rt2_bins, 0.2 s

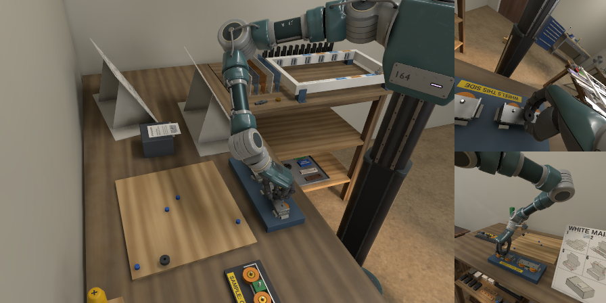R 309 -204 60, -2 -1 -100, -63 77 0, 17, tips 10 32 123, 24 62 125, 6 64 125, -10 41 57, -21 40 52. Base. Camera 968 119 754, -63 -49 -60, -64 77 4

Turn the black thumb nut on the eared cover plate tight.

0 128 128 128 127 129 46 247 128 124 129 128 129 128 128 129 128 128 128 128 128 129 127 128 128 128
